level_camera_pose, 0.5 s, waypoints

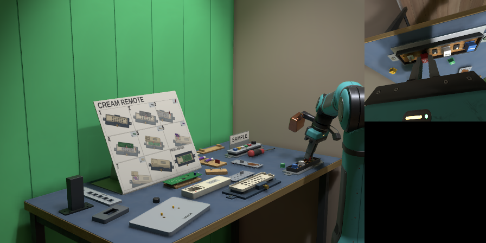R 513 470 1740, -25 94 22, -67 0 -74, 16. Camera 514, 0 18 98, 100 1 0
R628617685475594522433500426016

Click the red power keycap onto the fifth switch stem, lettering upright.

R628623685475594522433500426000
